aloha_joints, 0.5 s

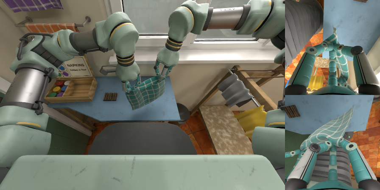R joints 113 32 -106 105 -89 87 -9, 452 -88 276, -9 19 -98, -63 -77 -10, 0, tips 0 -3 147, 9 4 149, -5 5 149. L joints 92 22 -76 118 -127 128 90, 390 57 264, 0 0 -100, 78 62 0, 1, tips 0 10 144, 7 -2 144, -6 -4 144. Torso joints 374. Base. Head 0 54. Camera 99 -1 619, 58 0 -82, 0 -100 0
[1.613, 0.393, -1.328, 2.068, -2.212, 2.227, 1.569, 0.00, 0.000, 0.010, 0.144, 0.007, -0.002, 0.144, -0.006, -0.004, 0.144, 1.972, 0.550, -1.845, 1.835, -1.549, 1.523, -0.158, 0.00, 0.000, -0.003, 0.147, 0.009, 0.004, 0.149, -0.005, 0.005, 0.149, 0.374, 0.000, 0.000, 0.000, -0.002, 0.950]

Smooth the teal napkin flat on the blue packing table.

[1.561, 0.261, -1.249, 2.107, -2.289, 2.351, 2.076, 0.00, 0.000, 0.000, 0.138, -0.009, 0.004, 0.134, 0.008, 0.005, 0.134, 1.964, 0.473, -1.872, 1.677, -1.519, 1.628, -0.705, 0.15, 0.000, 0.015, 0.136, -0.017, -0.009, 0.131, 0.019, -0.011, 0.130, 0.374, 0.000, 0.000, 0.000, -0.001, 0.950]
